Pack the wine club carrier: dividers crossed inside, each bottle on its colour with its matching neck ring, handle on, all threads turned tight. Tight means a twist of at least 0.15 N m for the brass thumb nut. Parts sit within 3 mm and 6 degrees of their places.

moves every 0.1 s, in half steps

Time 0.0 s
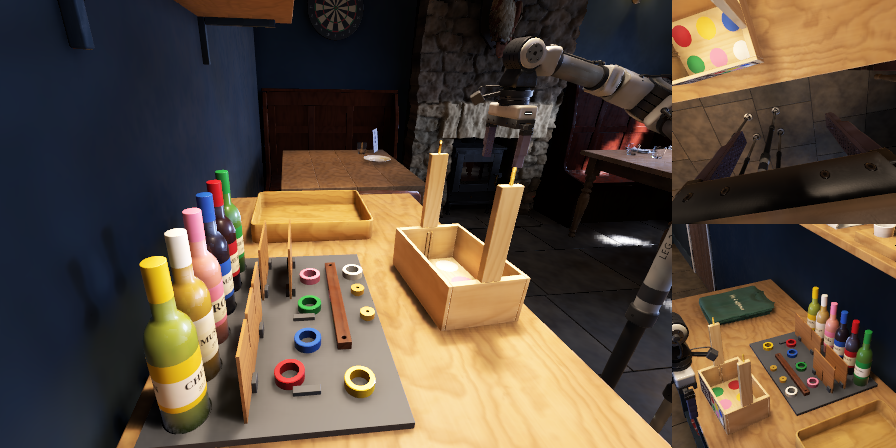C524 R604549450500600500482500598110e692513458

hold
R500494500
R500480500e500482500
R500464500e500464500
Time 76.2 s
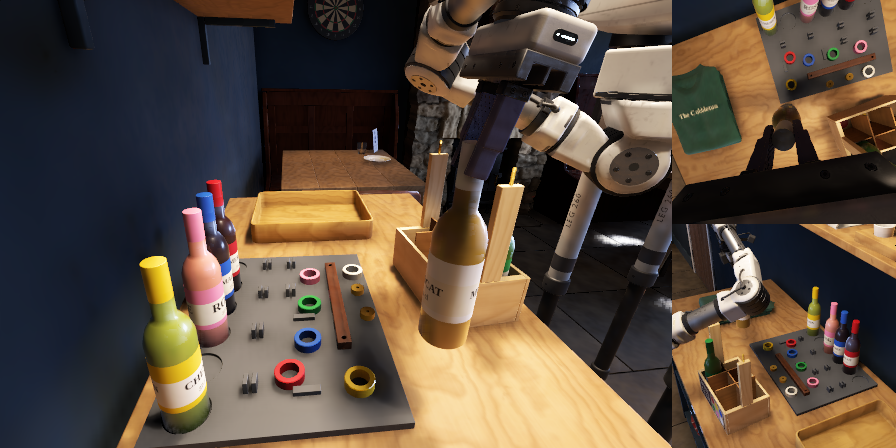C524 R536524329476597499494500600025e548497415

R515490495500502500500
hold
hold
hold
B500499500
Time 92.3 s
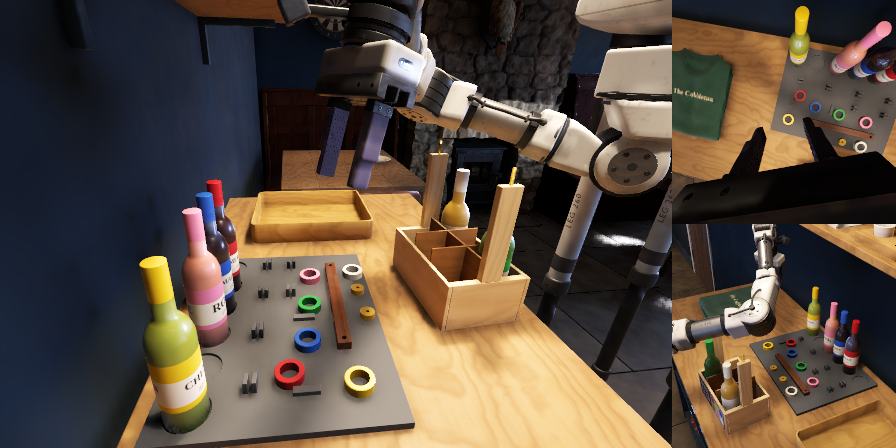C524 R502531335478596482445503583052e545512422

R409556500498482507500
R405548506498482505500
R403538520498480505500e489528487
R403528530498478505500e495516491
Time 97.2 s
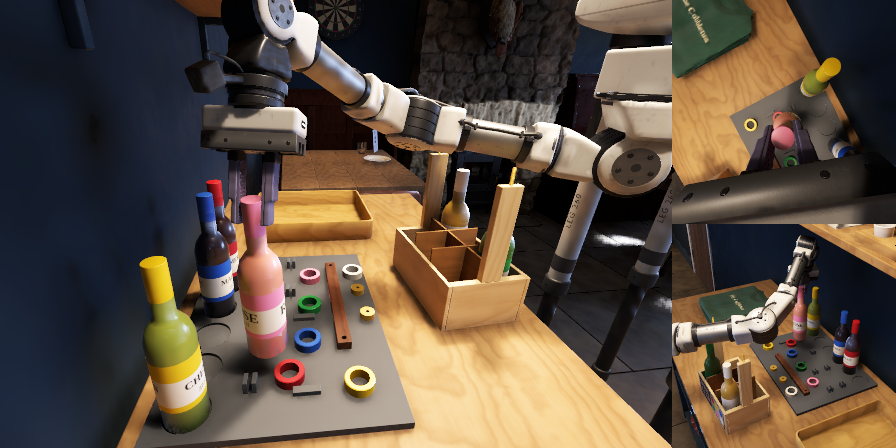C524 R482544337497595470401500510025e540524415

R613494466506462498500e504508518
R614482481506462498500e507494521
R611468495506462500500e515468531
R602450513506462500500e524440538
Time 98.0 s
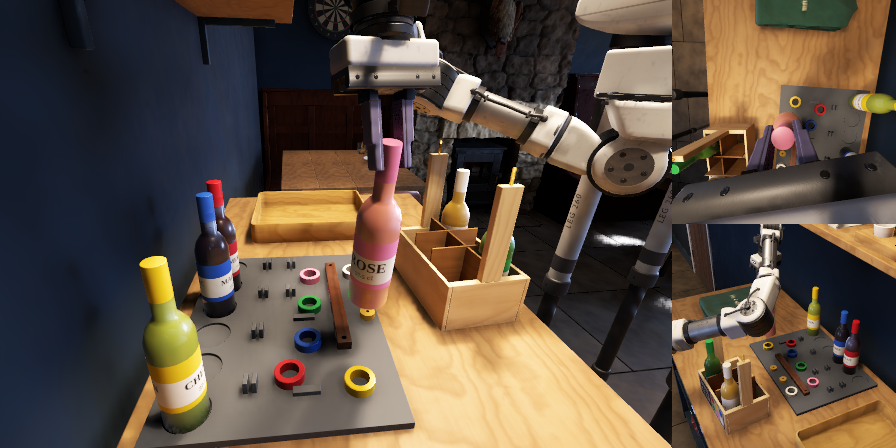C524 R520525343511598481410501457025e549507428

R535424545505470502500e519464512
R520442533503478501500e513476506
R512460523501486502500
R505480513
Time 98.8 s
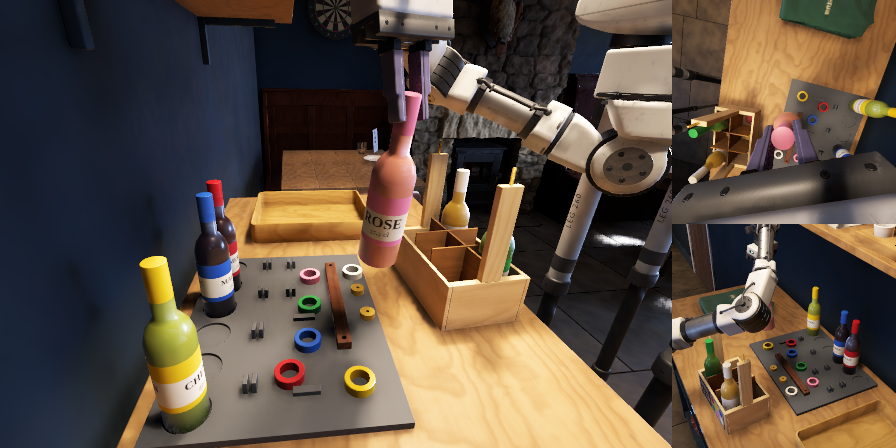C524 R525515349512598484417501444025e552502429

B500497500
B500492500
B499485500
B499479500
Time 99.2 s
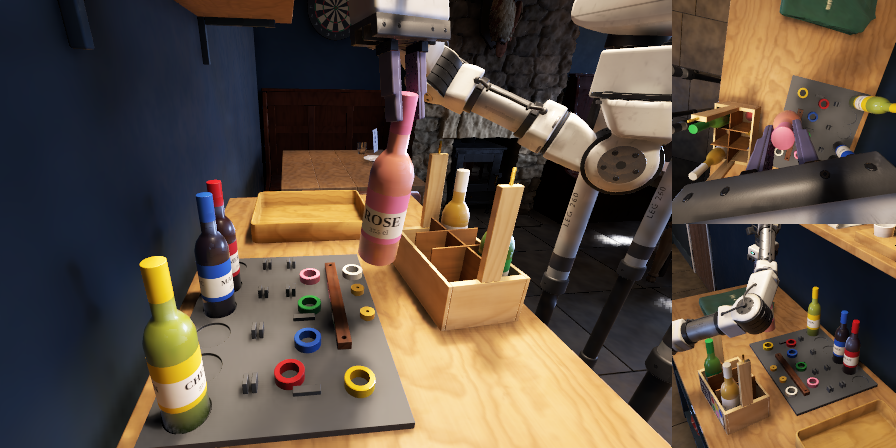C524 R524515353512598484417501444025e552501432

B499474500
B499470500
B498466500
B498462500
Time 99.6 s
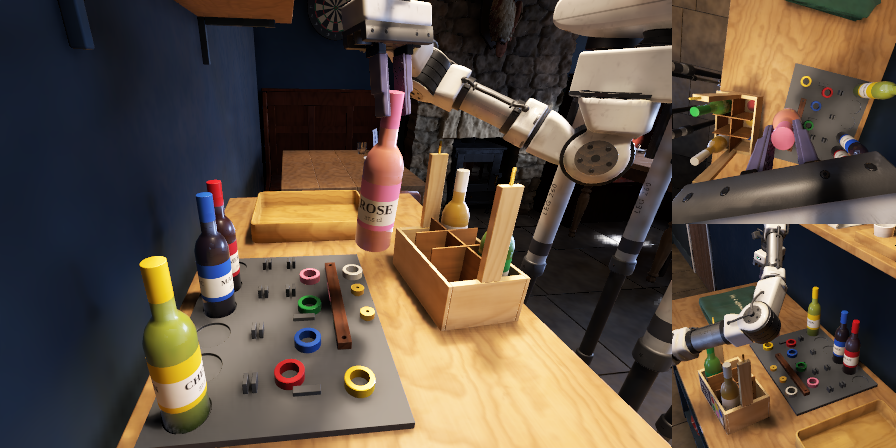C524 R522515366512598485417502444025e550501444

B498459500
B498458501
B498457501
B498457500
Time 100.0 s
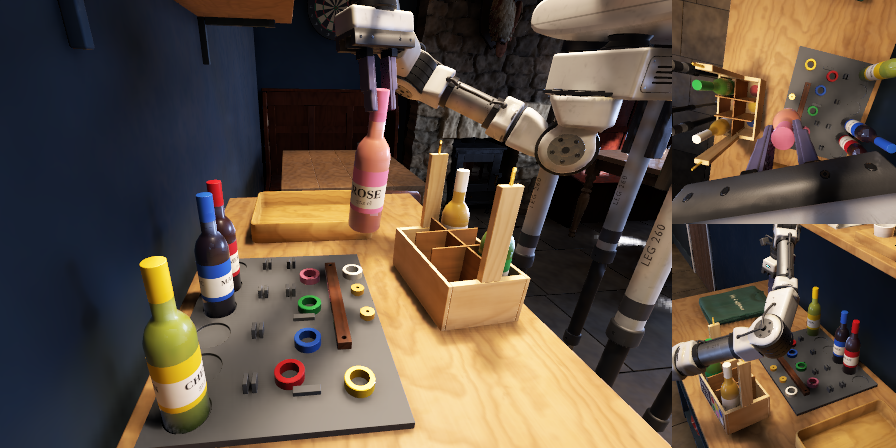C524 R520515383512598485417502444025e548501462

B498458500
B498459500
B498462500
B498465500
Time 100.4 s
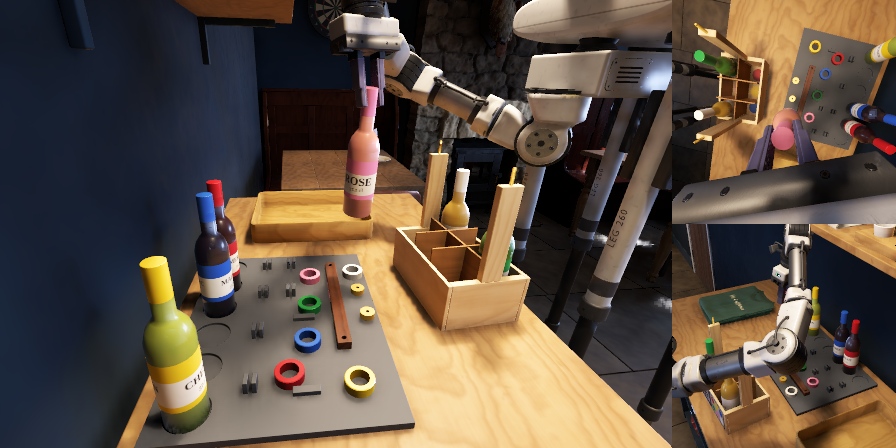C524 R518515400512598485417501444025e545501479

B498469500
B499474500
B499479500
B499485500
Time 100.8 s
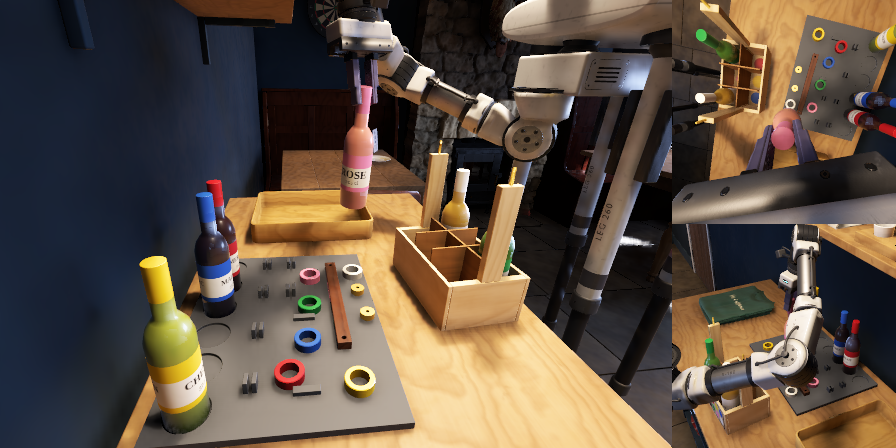C524 R516515411512598485417502444025e544501490

B499491501
hold
R501496497
hold
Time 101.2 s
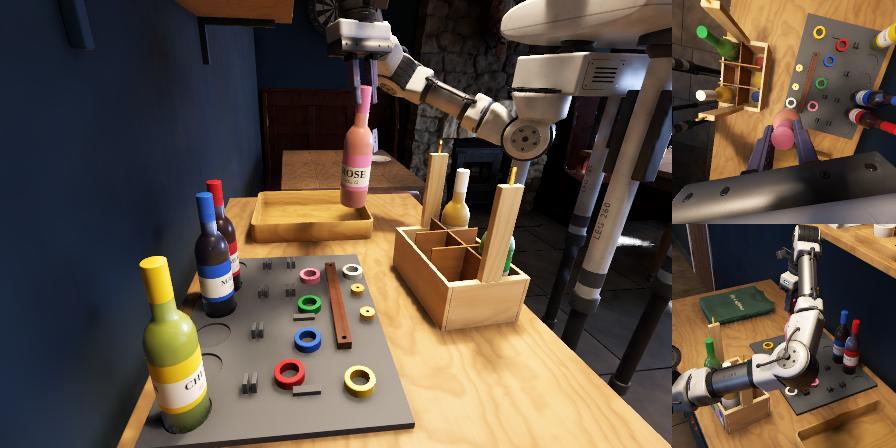C524 R517515411512598485417501444025e544501492

hold
hold
R515498499500494500500e509488507
R530502494500488500500e515482512
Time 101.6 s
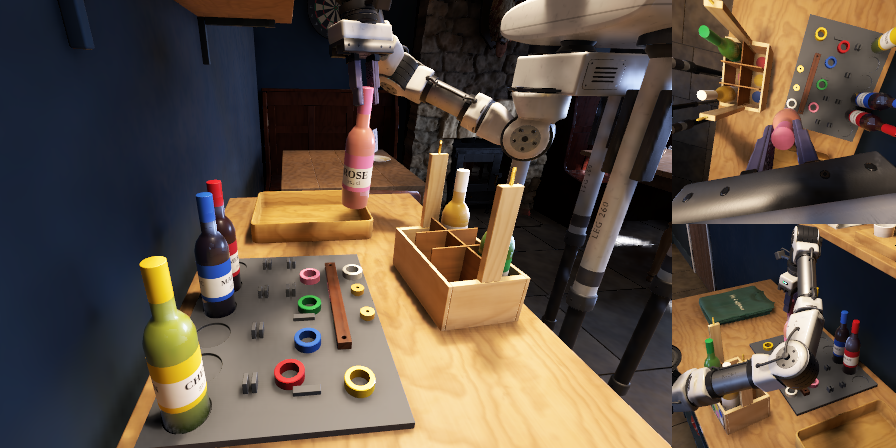C524 R518515411513598484419501442025e544501493

R550504491497480499500e513488512
R564504488497474497500e503504509
R573504485496468495500e495514504
R579504483496464495500e491518499
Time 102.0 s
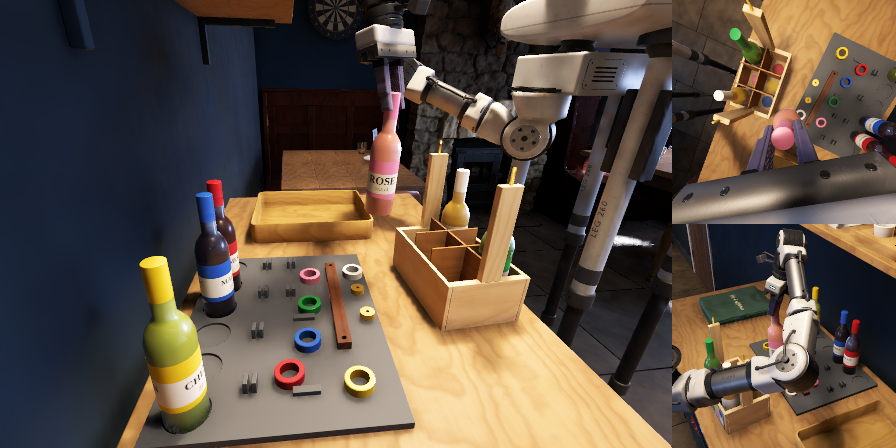C524 R532517409518597485432501427025e545501495

R581502482496464495500e490518495
R581500482496464495500e488516489
R579500483496464495500e489510487
R578500485495464493500e488510485
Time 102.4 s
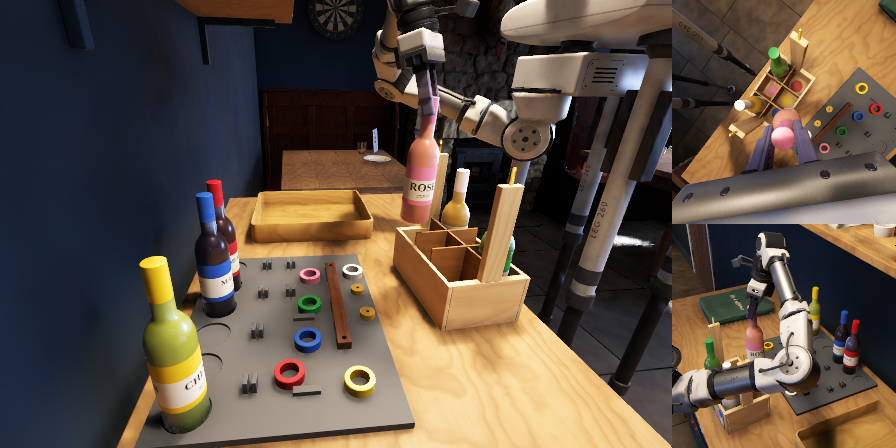C524 R549518405526596487453501412025e543504493

R579500489495466493500e487510481
R578500492497466492500e484512480
R577502496498466494500e486508477
R577502500498466494500e486510479
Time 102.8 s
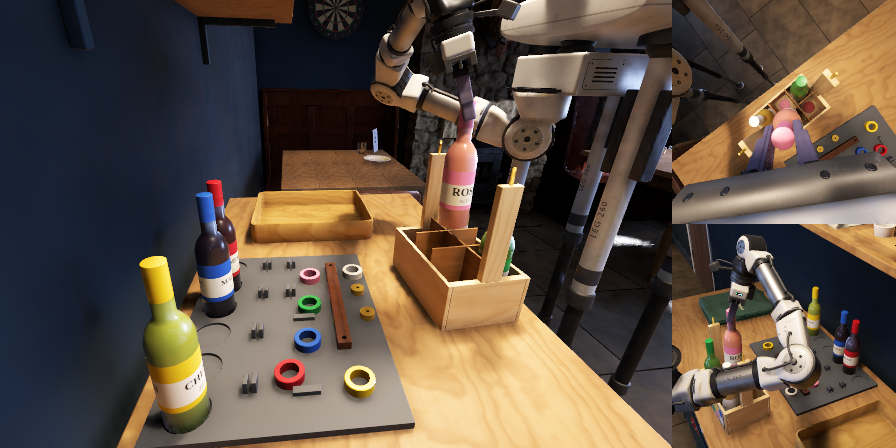C524 R565519404533594492476500403025e540507488

R570502505498470494500e489508481
R559502505500474494500e490506482
R541500502501482496500e493502486
R526498501499488498500e495502491
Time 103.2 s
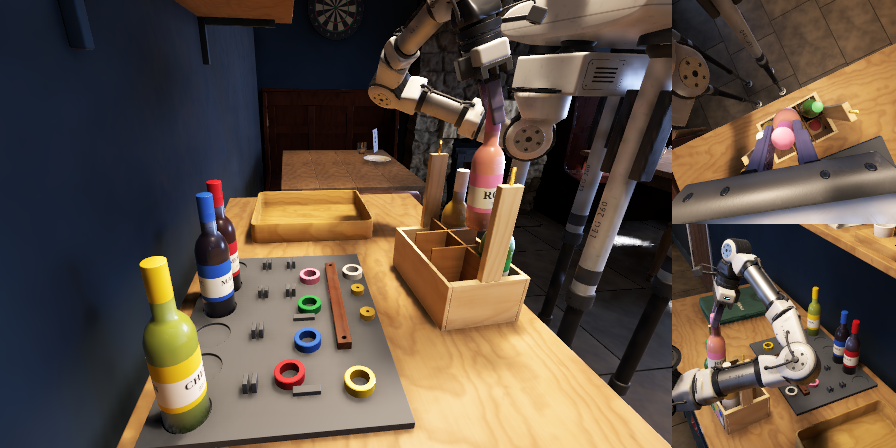C524 R576521404537593498493500400025e538508484

R511496502
R504496501
R500496500
hold
hold
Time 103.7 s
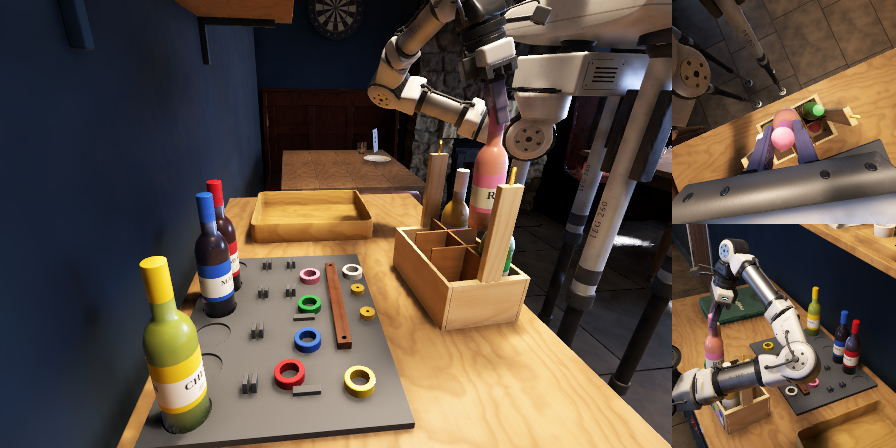C524 R577521404537593498494500400025e537508484

R500506500499500504500
R499516498501500508500
R499526498501500510500
R499532498501500508500e500506506
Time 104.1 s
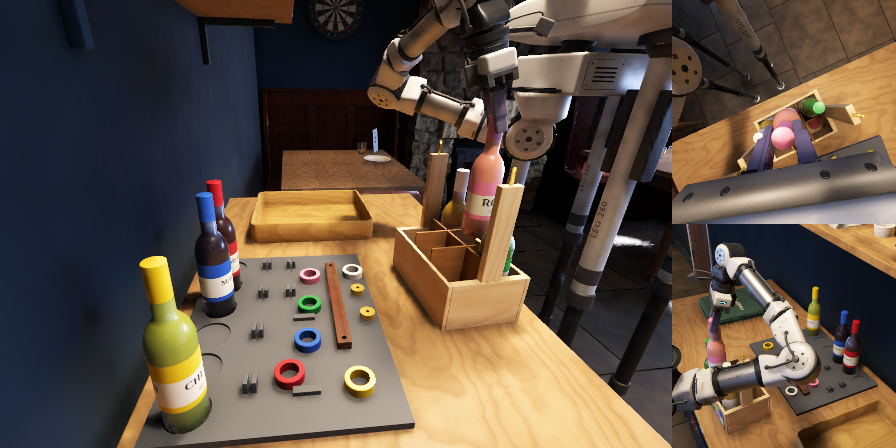C524 R577525404531595498495500400025e537509484

R500546500e498520511
R500558500e494534513
R500566500e494538513
R500568500e496538512
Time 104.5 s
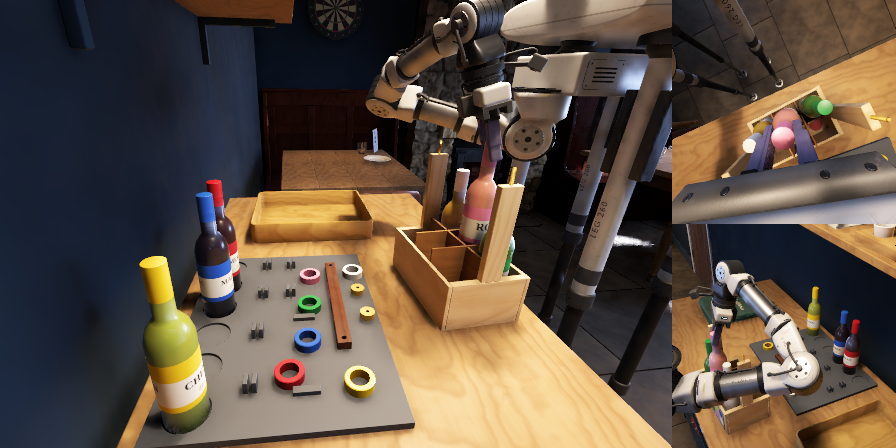C524 R577537404530595498494499400025e537515486

R501566502e497536510
R501560502e497534510
R500544500e498524507
R500528500
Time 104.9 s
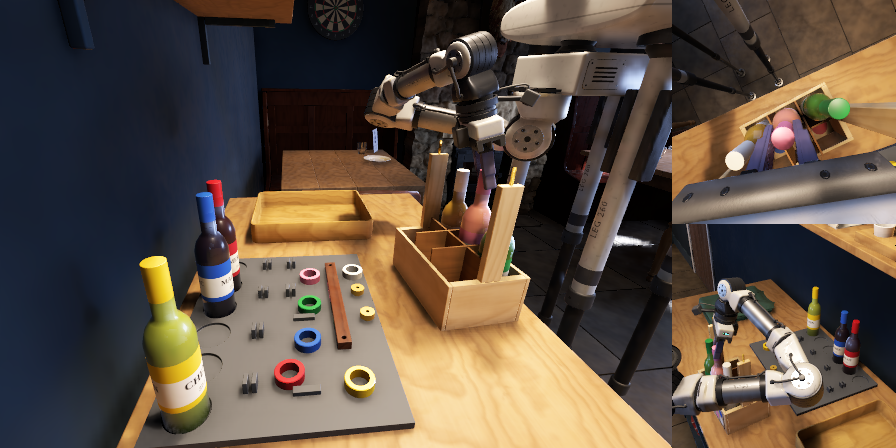C524 R577551404530595498494500400025e536522488

R500510500
hold
hold
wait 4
R498504501
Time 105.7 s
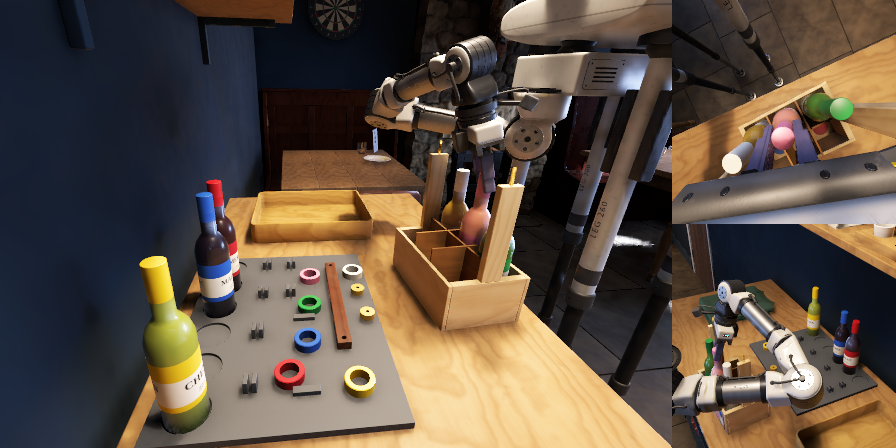C524 R577552404530595498494500400025e536523488

R496512501
R498512501
R498508501
R500504500
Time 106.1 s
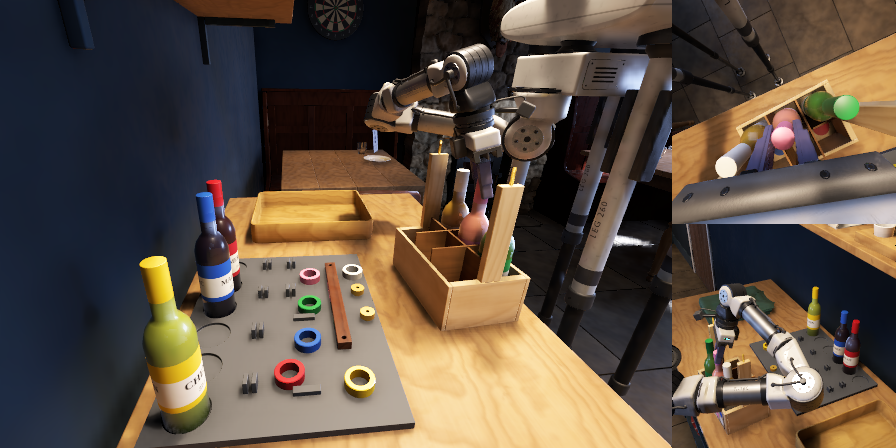C524 R577555404530595498494500400025e536525489

R500506500500500500521
hold
hold
hold
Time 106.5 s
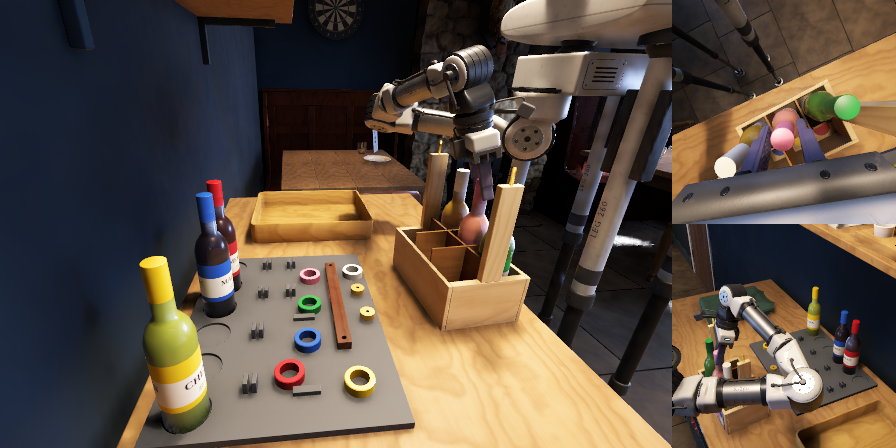C524 R577555404530595498494500400035e536526489

hold
hold
hold
hold
R500496500
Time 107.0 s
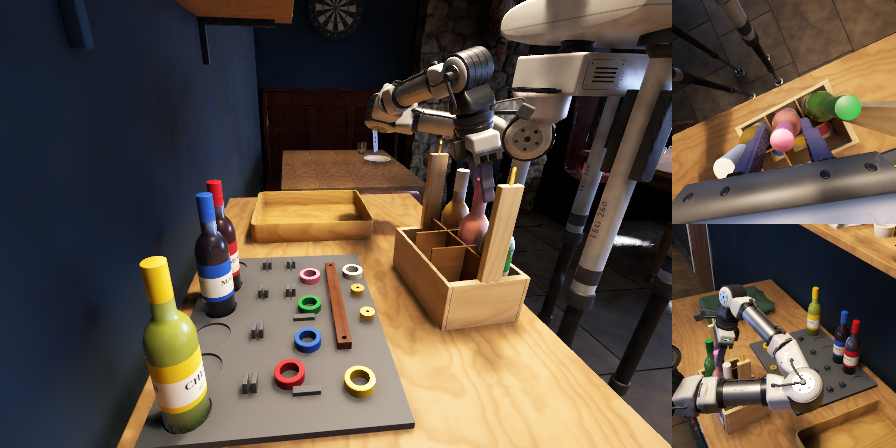C524 R577556404530595498494500400046e536526489

R500480500
R500464500500500500506
R500456500e503468497
R498458501
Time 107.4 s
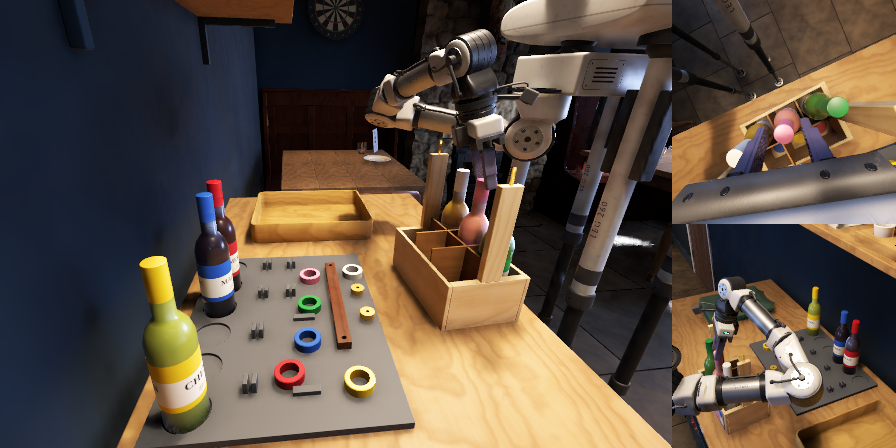C524 R577548404530595498494500400046e536522488

R489470500500504500500
R478484499500510500500
R459492498500520500500
R442494497500528500500
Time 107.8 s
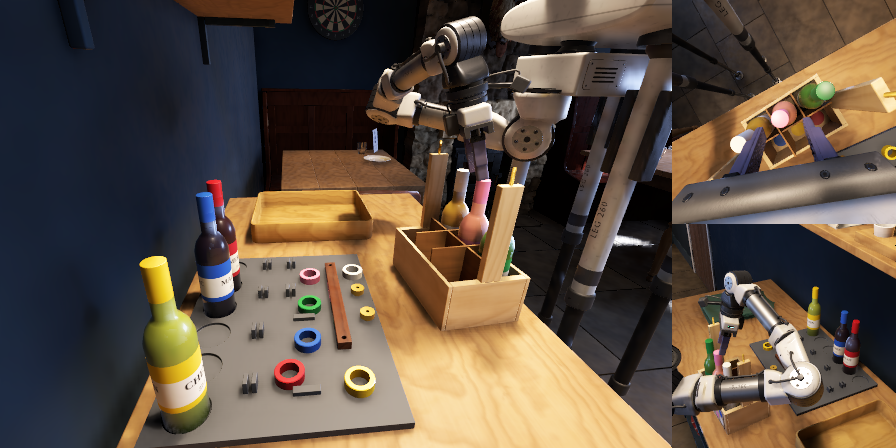C524 R571545404530595495484500401052e537520490

R428496496499534498500e514498527
R420498495499536498500e514496527
R415498494500538500500e512496521
R413496495500538500500e509496514
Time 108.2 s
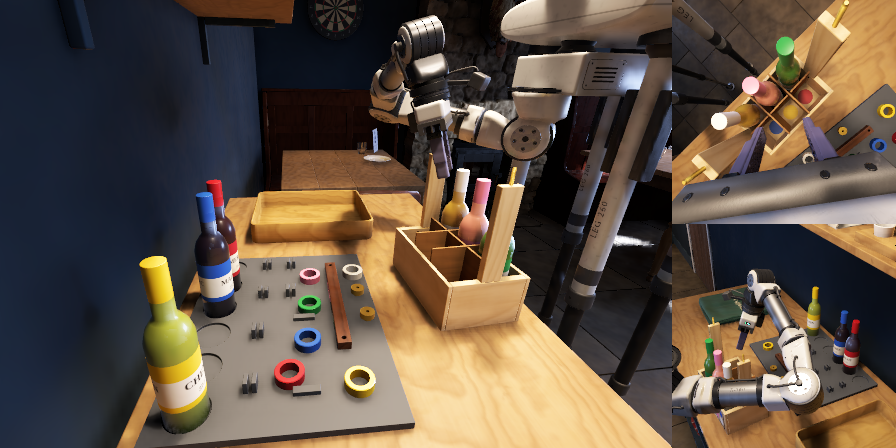C524 R554544402529595487459500409052e540520495

R411496493500538500500e507496513
R411496493498538501500e505496509
R411498493498536501500e504494505
R413500495499536498500e503492503
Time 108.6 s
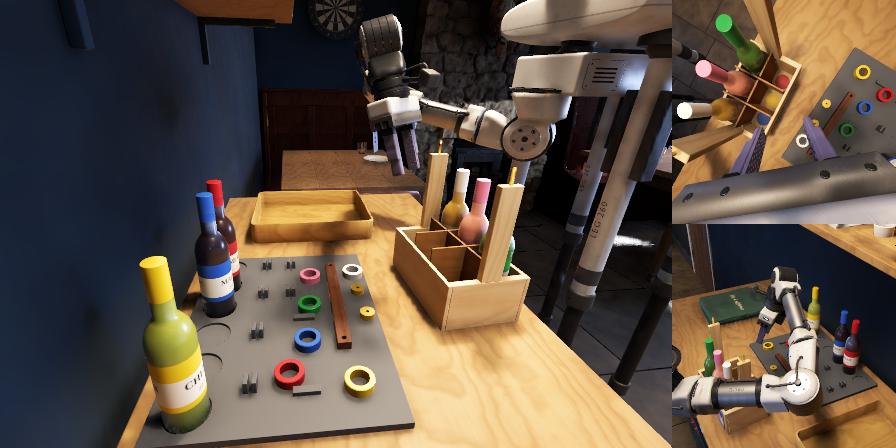C524 R535543401525594479436500423052e541519496

R413500495500538500500
R413500495498538501500
R411500495498538501500
R411500495498538501500e496490489
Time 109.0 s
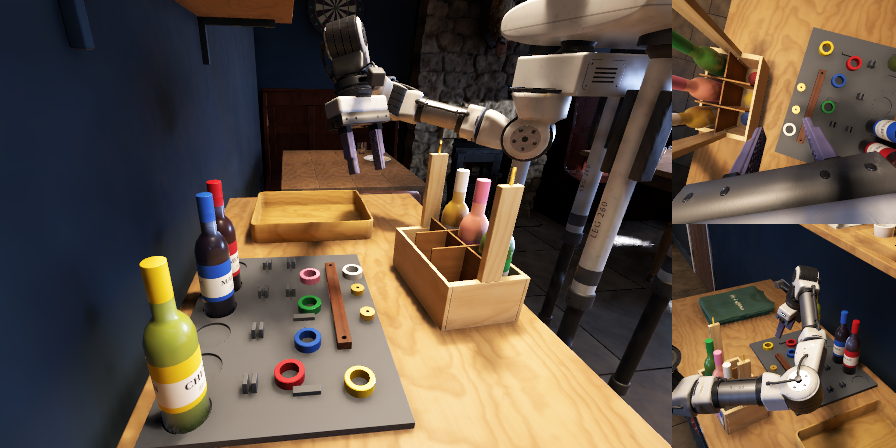C524 R516544400519594472417500444052e540518495

R411500493498538501500e495486487
R411500495498536501500e494488483
R411502495498536501500e490494478
R411500495498538501500e489492474
